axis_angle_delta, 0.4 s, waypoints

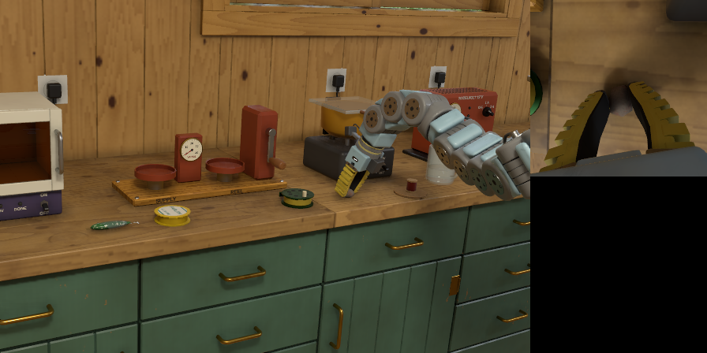R 836 1 14, 39 13 -91, 30 -95 0, 24. Camera -519 1060 550, 82 -49 -29, -50 -86 6

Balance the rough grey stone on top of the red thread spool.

position: -0.2 -0.6 4.8; rotation: 0.00 0.07 -1.00 0.6; gripper: 1.9
